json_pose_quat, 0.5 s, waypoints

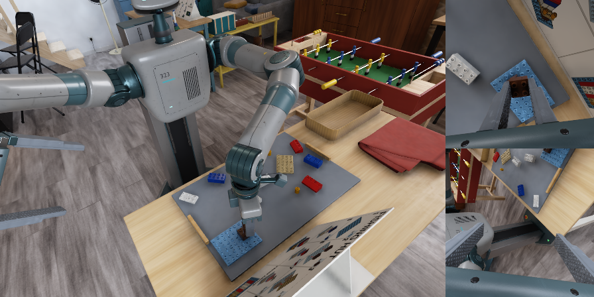R 510 -444 386, -33 66 -68, 23 -64 -74, 128. L 664 -113 80, 0 1 -100, 89 -45 -1, 30. Camera 988 -353 732, -66 38 -65, 57 82 -10
{"right": {"position": [0.510, -0.444, 0.386], "rotation": [0.389, -0.898, -0.177, 0.106], "gripper": 0.128}, "left": {"position": [0.664, -0.113, 0.080], "rotation": [0.005, -0.852, -0.523, -0.001], "gripper": 0.030}}

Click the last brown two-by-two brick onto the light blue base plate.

{"right": {"position": [0.509, -0.444, 0.386], "rotation": [0.384, -0.901, -0.175, 0.105]}, "left": {"position": [0.647, -0.182, 0.045], "rotation": [0.001, -0.712, -0.702, -0.002], "gripper": 0.018}}
